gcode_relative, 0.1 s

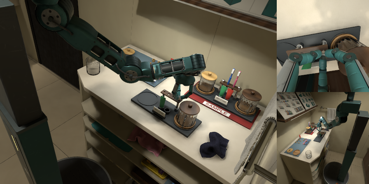R 512 -287 116, -1 1 -100, -58 -82 0, 11, tips 0 -12 151, 12 7 151, -13 7 151. Base. Camera -263 -728 821, 57 52 -63, 72 -69 8

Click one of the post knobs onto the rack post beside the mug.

G91 G1 X0.0 Y0.0 Z0.0 A0.0 B0.0 C0.0 S21.5
